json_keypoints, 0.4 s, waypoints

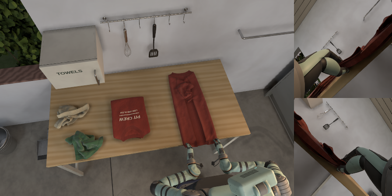R 432 -99 809, 79 0 -61, 61 0 79, 1, tips 12 32 105, 18 45 106, 3 47 107. L 432 113 810, 79 0 -61, -61 0 -79, 0, tips 13 -33 105, 18 -46 107, 4 -46 107. Base. Camera 89 479 2335, 46 -7 -89, -15 -99 0
{"right": {"points": [337.6, -99.1, 882.7, 425.8, -99.0, 800.6, 439.0, -99.0, 817.5], "thumb": [12.4, 32.0, 105.1], "index": [18.1, 45.4, 106.4], "middle": [2.7, 46.5, 106.9]}, "left": {"points": [337.5, 112.7, 883.1, 426.2, 112.6, 801.7, 438.6, 112.5, 817.6], "thumb": [13.2, -33.4, 104.5], "index": [18.2, -45.9, 106.6], "middle": [3.5, -46.4, 106.9]}, "base": [0.0, 0.0, 0.000]}

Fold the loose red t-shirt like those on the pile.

{"right": {"points": [335.8, -99.0, 884.9, 423.8, -99.0, 802.8, 436.2, -99.0, 818.5], "thumb": [18.0, 70.7, 81.6], "index": [14.9, 16.7, 90.5], "middle": [5.1, 28.6, 97.0]}, "left": {"points": [336.3, 113.2, 885.6, 423.6, 113.0, 802.7, 436.2, 112.9, 818.4], "thumb": [17.8, -69.3, 82.2], "index": [14.6, -17.0, 90.5], "middle": [4.4, -29.3, 97.7]}, "base": [0.0, -0.1, 0.000]}
